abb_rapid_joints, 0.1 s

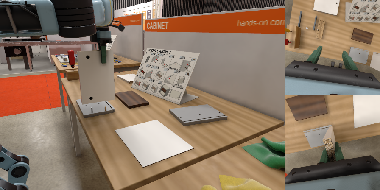R joints 117 29 -81 96 93 -99 67, 508 -121 1017, -1 1 -100, 0 -100 -1, 16. L joints 105 57 -48 112 79 -109 47, 508 322 1117, 37 -1 -93, 0 -100 1, 66. Torso joints 423. Base. Camera 277 -904 1139, 45 83 -33, 88 -48 1
T_ROB_R: MoveAbsJ [117.0,29.3,-81.1,96.0,93.4,-99.5,67.4], vmax, fine, tool0;
T_ROB_R: g_MoveTo 15.9;
T_ROB_L: MoveAbsJ [104.9,56.9,-48.4,111.9,79.5,-108.6,47.2], vmax, fine, tool0;
T_ROB_L: g_MoveTo 65.8;
Set_torso [423.3];
Set_base [0.0,0.0,0.0];

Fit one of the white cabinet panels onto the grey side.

T_ROB_R: MoveAbsJ [116.0,29.2,-81.6,96.3,92.6,-98.7,67.6], vmax, fine, tool0;
T_ROB_R: g_MoveTo 0.0;
T_ROB_L: MoveAbsJ [99.1,68.2,-44.5,119.5,85.6,-96.3,36.1], vmax, fine, tool0;
Set_base [-0.1,0.1,0.0];
